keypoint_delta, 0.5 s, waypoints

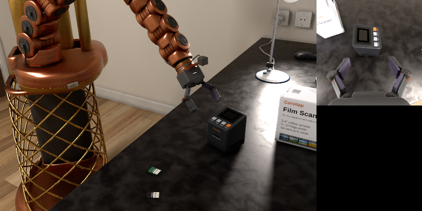R 136 501 948, 44 70 -56, -79 0 -61, 96. Camera 601, -2 46 89, 100 4 0

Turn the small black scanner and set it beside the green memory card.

R539546454501499500501499501
